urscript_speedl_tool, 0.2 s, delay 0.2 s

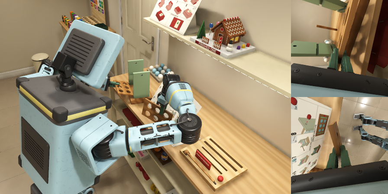R 103 777 950, -16 99 3, -58 -7 -81, 9. L -202 910 1431, 92 31 22, -31 95 -7, 9. Base. Camera 999, 1 58 81, 100 -1 0

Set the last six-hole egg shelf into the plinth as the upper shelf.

speedl(in_tool([0.000, 0.000, 0.000, 0.00, 0.00, 0.00]), a=5) # right
rq_move(255) # right
speedl(in_tool([-0.018, -0.003, 0.005, 0.00, 0.00, 0.00]), a=5) # left
rq_move(255) # left
set_base([0.000, 0.000, 0.00])
